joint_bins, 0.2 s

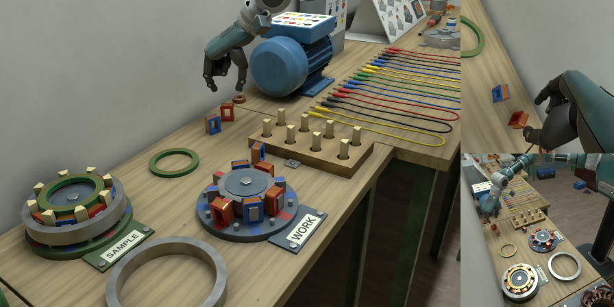R joints 95 44 -106 73 90 -42 -2, 707 -225 90, 8 -13 -99, 86 50 0, 23, tips 15 21 124, 15 74 126, 6 44 74, -10 41 65, -21 39 59. Torso joints 603. Base. Camera 180 420 418, 54 -66 -51, -79 -60 -6

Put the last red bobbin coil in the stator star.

120 124 129 117 129 132 123 61 128 128 128 128 128 128 128 128 128 128 128 128 128 128 128 128 128 128 128
